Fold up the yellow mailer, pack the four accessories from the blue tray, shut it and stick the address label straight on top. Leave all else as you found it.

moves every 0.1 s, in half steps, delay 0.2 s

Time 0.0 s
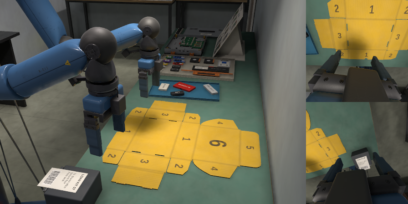C528 R468606397500600500459500409094e394572411 L492626504500600500459500409094e416587515

hold
B502503501
B506510504
R501500502 B511521508
B517531512
B522540515
B525547517
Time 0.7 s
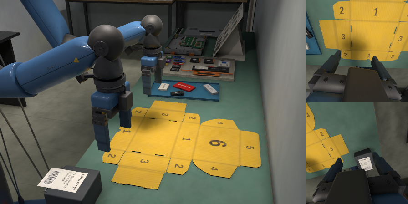C528 R474606402501600501461501408094e398572414 L496625510500600501461501408094e419587519

B527551519
B529553520
B529553520
B528552519
B526549518
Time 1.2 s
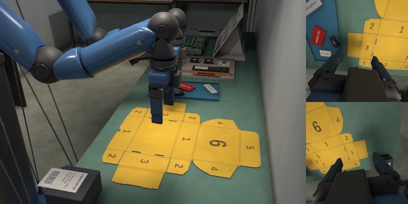C528 R505606433500600500467500405094e426572437 L519626542500600500467500405094e440587542

B523543517
B520537515
B515528511
L494494495 B510518507
B504507503
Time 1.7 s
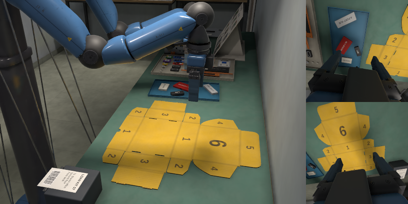C528 R530607462500600500474500404094e451572461 L537626571499600500473500404094e458587567

hold
hold
hold
hold
hold
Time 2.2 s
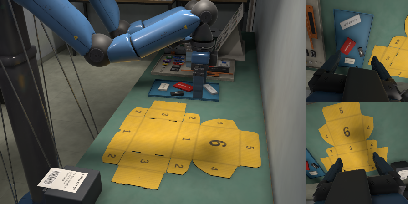C528 R531606464500600500474500403094e456572466 L537625573500600500474500403094e461587572

hold
hold
hold
hold
hold
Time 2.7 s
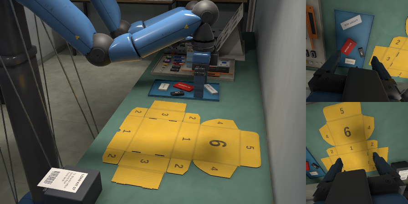C528 R532606465500600500474500403094e456572466 L538626574500600500474500403094e461587572

R501494502e500494500 L500494500e500494500
R501484502e500484500 L501484502e500484500
R500478500e500478500 L501480502e500478500
R497486500e500486500 L498486501e500486500
R497496500
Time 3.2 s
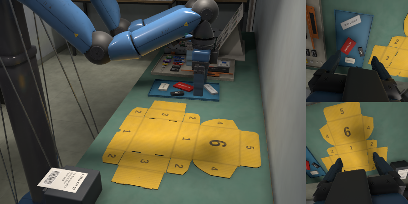C528 R532604465500600500474500403094e456571466 L538623574500600500474500403094e461586572

hold
hold
hold
R470520473500500500460 L483512487500500500460
R441540444500500500460 L465524473500500500460
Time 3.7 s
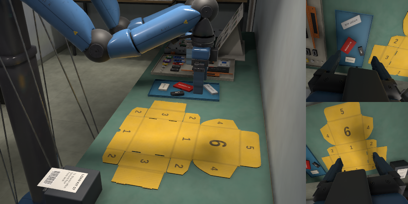C528 R532603465500600500474500403094e456569466 L538622574500600500474500403094e461584572

R427546432500500500460 L455526466500500500460
R426544433500500500460 L454524464
R427546435500500500460 L455528469
R431546437500498500460 L459530471
R431546437498498501460 L461528471500498500500
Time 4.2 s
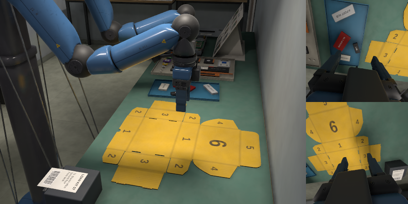C528 R515614449500600500474500403054e442579461 L528629566500600500474500403094e452588570

R430546435498500501464 L460528470
R430546435 L463530473500500500460
R430546435 L465534476498500501460
R430546435 L477542482500500500460
R431548437 L488550491500500500460
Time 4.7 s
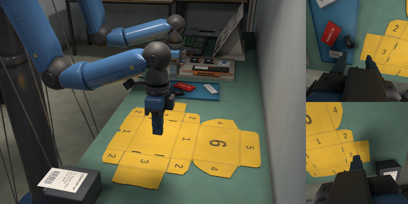C528 R494628430500600500475500403000e421588457 L517638558500600500475500403043e439591569

R440552445 L496554498500500500472
R448562454 L500556500
R470578473 L500554500
R490592490 L500548500
R499592498 L500546500
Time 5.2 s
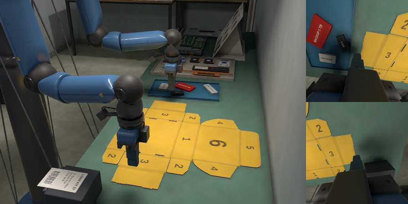C528 R479645416500600500475500403000e411590457 L515653557500600501475500403000e436591569

R500584500 L500546500
R501562502 L500540500
R501538502 L500532500
R500516500 L500516500
L500508500
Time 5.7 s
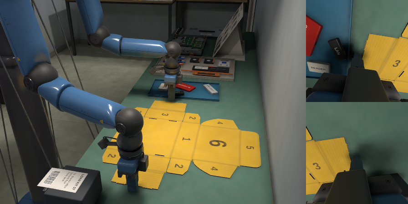C528 R479664416500600500475500403000e412590457 L515664557500600501475500403000e437591569

hold
hold
R499504508 L496504495500500500500
R499500516 L493502490
R500500520 L492500486
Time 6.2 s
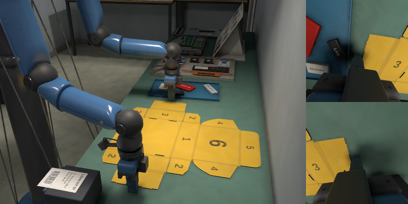C528 R479664416500600500475500403000e412590457 L515664557500600500475500403000e438591569

R501496519 L494496485
R501474514 L496476488
R503452515 L495452486
R505448526 L491446474
R509452538 L490452463
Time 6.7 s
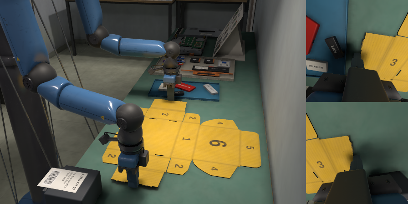C528 R479661419500600499475499403000e410591458 L514661554500600501475501403000e436591569

R511462549 L487462452
R513474558504498499500 L486474443
R514492562 L484492437
R514506559 L485504439
R514510557 L487510442
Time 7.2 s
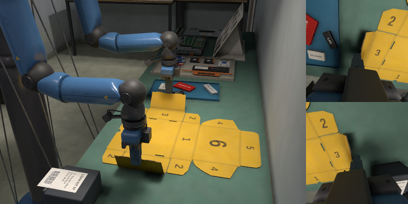C528 R482649430500600499475499403000e409591461 L511649544500600501475501403000e435591568

R513518555 L487518445
R511528549 L487528452
R511540542 L487538460
R509548533 L491548467
R507548522 L493550478
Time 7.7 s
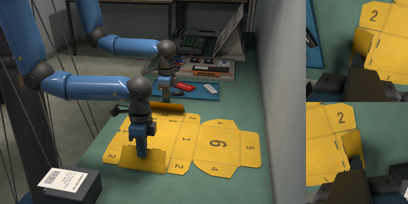C528 R486654444500600500475500403000e408591464 L508654529500600501475501403000e436591565

R504530512 L497532490
R502502506 L499504496
R501458502 L500458497
R498420501 L500420500
R492410499 L494408505
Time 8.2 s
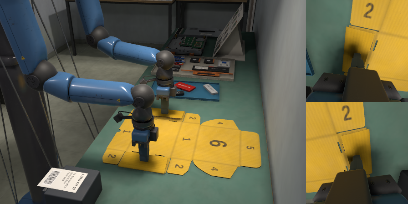C528 R487661449500600500475500403000e409591464 L506661525500600501475501403000e437591563

R482418496 L485418513
R453448487 L463448535
R421480481 L442478553
R405496479 L428496563
R405502479 L424502566
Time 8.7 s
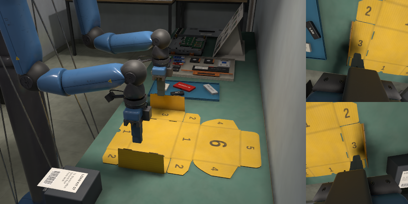C528 R480642447500600500475500403000e404592465 L501642530500600500475500403000e432592566

R416512480 L434512559
R431526484 L448526548
R460550490 L471550529
R486572495 L492572509
R499582498 L500582500
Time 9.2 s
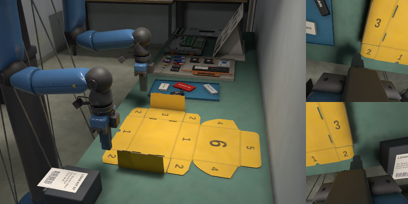C528 R457646442501600500475500403000e384592472 L484646545500600500475500403000e412591576

R502578499 L502576499
R501546502 L500546500
hold
R500498500
L498498501
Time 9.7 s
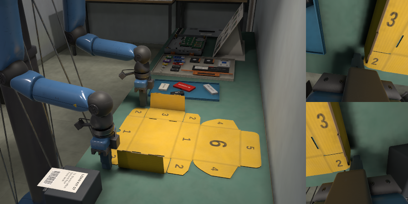C528 R457663442500600500475500403000e384591472 L484664546500600500475500403000e411591576

hold
R500500500
hold
L501500502
hold
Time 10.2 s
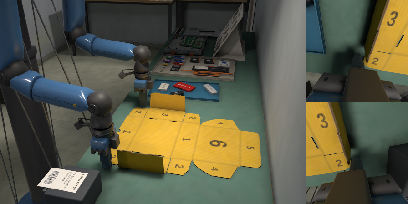C528 R457663442500600500475500403000e384591472 L483663546500600500475500403000e411591576

hold
hold
R505504506 L498504487
R507508512 L496508478
R505506514 L497506480
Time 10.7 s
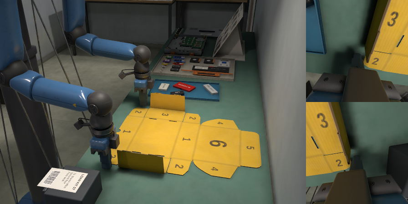C528 R457663442500600500475500403000e384591472 L483664546500600500475500403000e411591576

R504498512 L497498485
R503478510 L496480488
R503460510 L497460490
R503452518 L497450482
R506454525504500499500 L495452476494500502500
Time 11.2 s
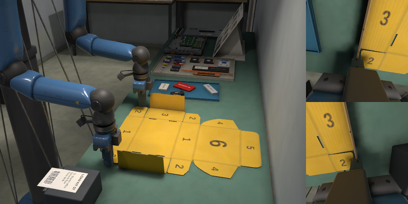C528 R458660445500600499475499403000e383591471 L482660541500600501475501403000e412591577

R508460534513500498500 L493458468485500503500
R510466540524500495500 L490464460476500505500
R510474544531500492500 L490472456470500507500
R511482549536500491500 L489482451467500509500
R512488553534498492500 L488490447467500509500
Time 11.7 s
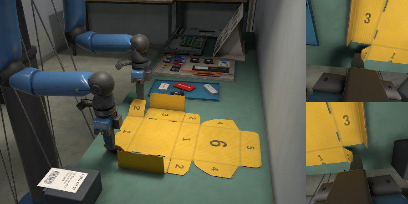C528 R460649452503599510475511404000e382591471 L481649534498599489476489404000e412591577

R513496555528498494500 L487496445470500507500
R512508553518500497500 L488506447481500504500
R511514552 L488514450
R511522549 L489520451
R510530547 L489524451
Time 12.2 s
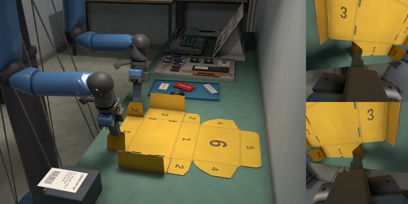C528 R464647468509594533477534409000e382591471 L477648519492594467477466409000e412591577

R509538543 L488530454
R509540538 L492536459
R507546527 L494544472
R505548516 L495546484
R502532509 L496532495
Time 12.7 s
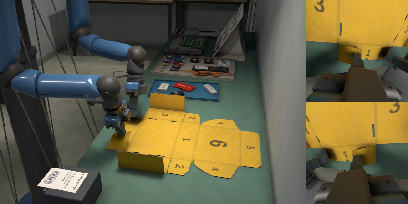C528 R466656478508594533477534409000e382591469 L474656508492594467477466409000e416592577

R500502503 L498504501
R499460498 L501460504
R499424496 L504424505
R503410490 L505410506
R508418484498500501500 L513416510503500500500
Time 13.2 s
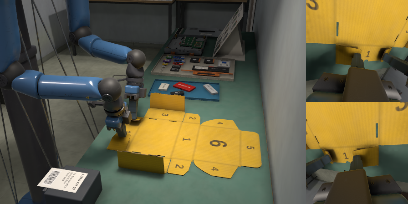C528 R467653479509594533477534409000e382591469 L474653507492594466477465409000e416592576

R529446461494500502500 L544444520509500498500
R552474439488500504500 L576474529513500498500
R567492426486500505500 L594492533515500497500
R572500419485500503500 L601500535515500497500
R571502418484500505500 L601502540516500495500
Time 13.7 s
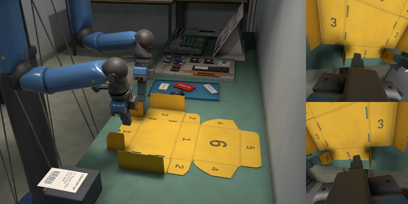C528 R474640469507596527476528407000e390592468 L486640513493596473476472407000e421592572

R568500420484500505500 L599500539516500495500
R569498422482500503500 L597498537516500495500
R569498422482500503500 L600498538516500495500
R571500420482500503500 L600500538516500495500
R569504422484500502500 L598504535516500495500
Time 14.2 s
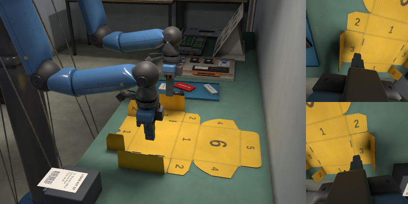C528 R496640444502599511475511404000e418589460 L516640524497599489475488404000e445589562

R557514433487500502500 L583514531514500495500
R544530448490500503500 L563528525509500496500
R521554472493500500500 L533554515506500498500
R504574492 L508576507
R496586501 L497586502
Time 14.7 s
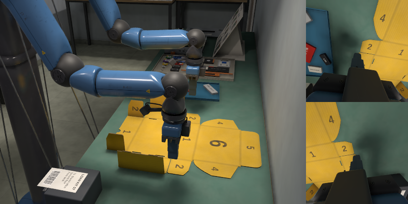C528 R510645428500600501475501403000e433583454 L536645531499600499475499403000e460583558

R496580501 L496578501
R497548500 L496548501
R500514500 L500516500
hold
hold
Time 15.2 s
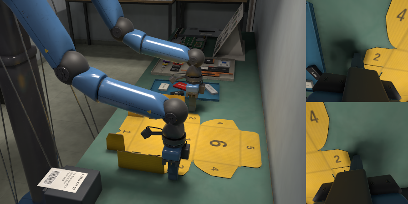C528 R509663428500600500475500403000e437581453 L536664532499600500475500403000e464581557

hold
R498500501
L497498500
R501500502
hold
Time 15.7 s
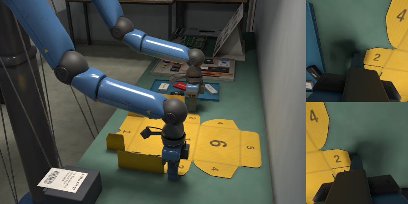C528 R509663428500600500475500403000e437581453 L536663532500600500475500403000e464581557

hold
hold
R502504509 L497504490
R505508516500498500500 L494508482500498500500
R507506517 L494506482
R505498514 L497498485
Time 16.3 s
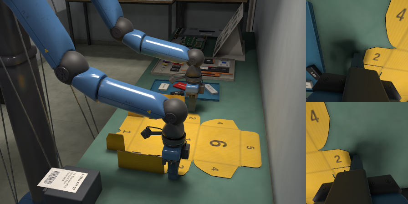C528 R509664429500600500476500403000e437581453 L535664531500600500475500403000e464581556

R501478512 L497478490
R501458512 L497458490
R503452518 L494452482
R505454526504500499500 L492454476496500501500
R508460534513500498500 L491458467487500502500
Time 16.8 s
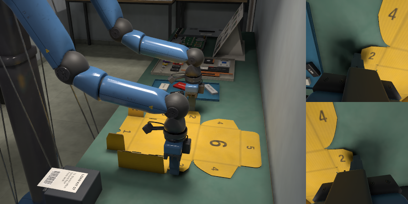C528 R511658432500600499476499403000e436582455 L534658528500600501476501403000e462582556

R510466540524500495500 L490466460476502505500
R510474544530500493500 L490474456470502507500
R511482549534500492500 L489482451467500509500
R512490553534500492500 L486490448467500509500
R513498555530500493500 L487496445470500507500
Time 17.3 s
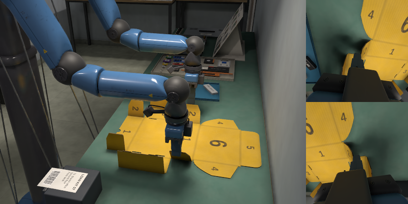C528 R513648440504599513476514404000e435582455 L532648520497599486476486404000e460583557

R512508553518500497500 L488506447482500503500
R512512550 L488514450494500502500
R511516549 L489522451
R513524548 L490530453
R513532545 L491536457
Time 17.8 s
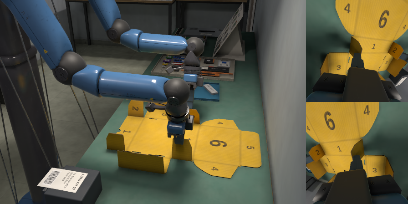C528 R516648456508594533477534409000e435582457 L528648504491594467477466409000e461582554

R513536540 L490542460
R506544528 L494546472
R502548516 L495548484
R500530507 L496530495
R500502500 L497502500
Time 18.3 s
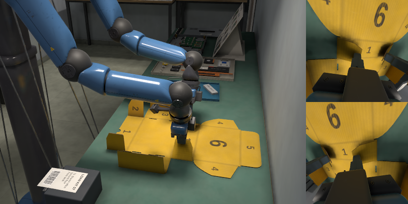C528 R519657466508594533477534409000e438581460 L526657494491594467477466409000e463580550

R500460497 L500460503
R498420497 L501424504
R492406499 L502410506499502498500
R481414504 L502416509502506499500
R455440520497498502500 L507440512504514495500
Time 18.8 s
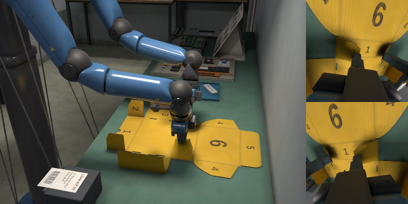C528 R519652466508594533477534409000e437582460 L526653494492594467477466409000e462581550

R429466538494498502500 L511468514506524491500
R412480550492500503500 L513486518507532490500
R406484555492500503500 L514490519508534487500
R408488558494500502500 L513492518508534487500
R412492560494500502500 L513494518508534487500
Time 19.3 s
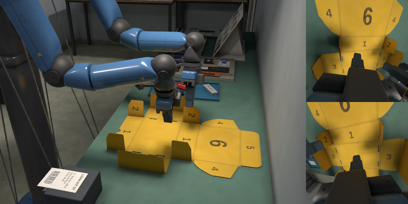C528 R505638473507595529477530407000e421588464 L528639497492596472460471413000e462581551

R417500566494500502500 L515496517509534488500
R423506571497500502500 L513496515509534488500
R430510577497500502500 L514496512508534487500
R433514582 L516496511508534487500
R436516585498500501500 L516496511508534487500
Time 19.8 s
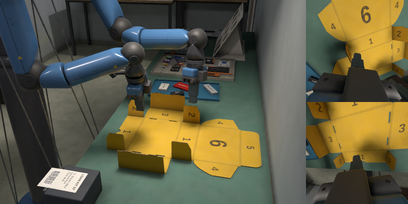C528 R482637491506597523476524406000e400592468 L532638502496598481431484430000e463580550

R437518586 L516496508508534487500
R440520584 L515498507508534487500
R448522578500500500500 L516500505508534487500
R471534561 L515502504508534487500
R495546544 L516502501508534487500
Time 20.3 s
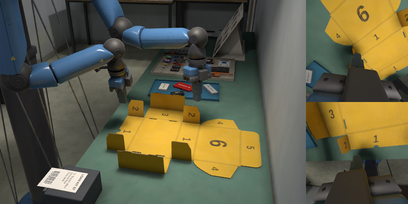C528 R464641514506598520476521405000e390592464 L536637505504599488410498456000e464580549

R512554533501498502500 L516502501508534487500
R519552526 L516502498508534487500
R513532515 L516502498508534487500
L516500498508534487500
L514502499508532487500
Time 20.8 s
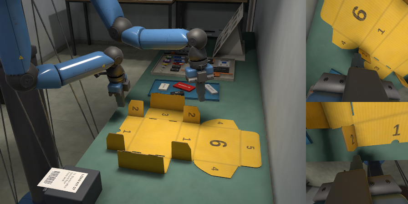C528 R462654526505598520477521405000e395592467 L541637505513599493401512488000e464579548

L513504500506532488500
L508514501506526491500
L501528502505518494500
L492546503502510496500
L488552504
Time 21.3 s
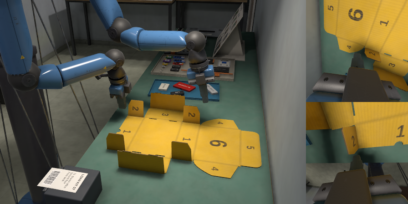C528 R463655526505598520477521405000e395592467 L545639505522597494404523519000e463580548

L490534503
hold
hold
hold
R510500500 L491500502
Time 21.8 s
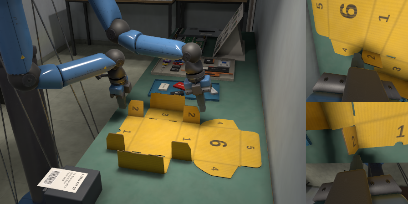C528 R463655526505598520477521405000e395592467 L543648506523597494406524523000e461581549

R520498500499502498500 L482498506
R522490499498504494500 L478490507501500502500
R518482497498504487500 L476482508501502504500
R519478496496502481500 L473480507502500506500
R524476495496504481500 L469484508503500508500
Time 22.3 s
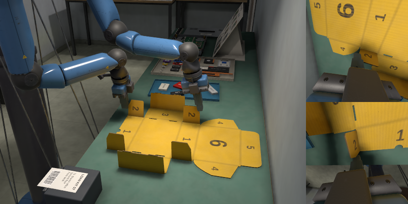C528 R466654526507598520476521405000e397592468 L540647506523597494406524523000e458583551

R528478494495506479500 L465486506503500508500
R534480492494504475500 L462490509502500509500
R539484489494498472500 L457496512503500510500
R540486487493492470500 L455500513503500510500
R542492486490486473500 L457504512502500509500
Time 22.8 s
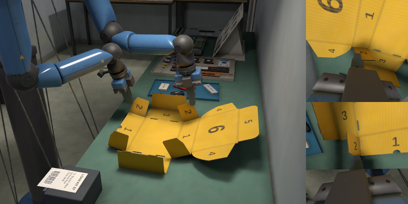C528 R472648525526596515477521405000e394592466 L532642508518598495405519524000e453585553

R542496486487482472500 L460508510502500509500
R541498485485482473500 L460512510503500510500
R540498483484482475500 L462514509504500509500
R541500485484484475500 L462518509503500508500
R539500489483484473500 L464518509502500509526
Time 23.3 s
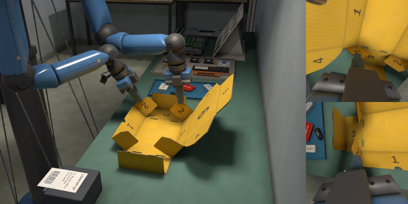C528 R482645522547587512495516401000e392592465 L521642511511599497404511524000e447588556

R536506488483484473500 L470516510
R533512491484484475500 L479514505502500506500
R520514493488490484500 L490510503
R508512494494496495500
hold
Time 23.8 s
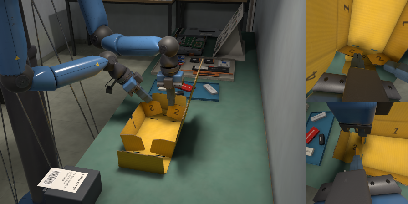C528 R492644519566574509512501401000e391592464 L512645513505600499403505525007e443589558

hold
hold
hold
hold
R505512486 L498514501501502504511
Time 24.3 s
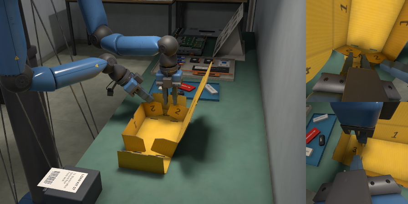C528 R493644519569572509514499401000e391592464 L512645513505600499403505525026e443589558

R510512480 L495514504502504509518
R510514483 L495514504503502510500
L494512502503500510500
L491516504503500510500
L488520504503500510500
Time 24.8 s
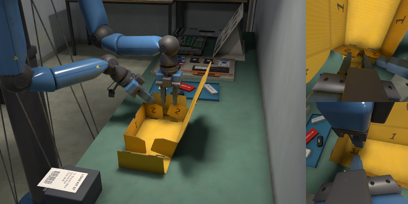C528 R494644517569572509514499401000e391592464 L510644514501600500403501526041e443589558

L488518504503500510500
L486518505503500510500
L488518504
L492518503
L497518502498500494500
